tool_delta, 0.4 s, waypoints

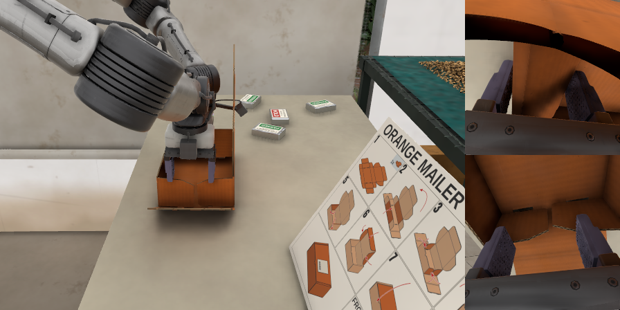R -84 456 807, -2 100 0, 100 2 -1, 74. L -73 499 1025, 0 100 0, 0 0 -100, 63. Base. Camera 539, 0 46 89, 100 -1 0

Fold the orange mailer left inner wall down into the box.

R498502512498500500498 L499495500500500500460 B500500500
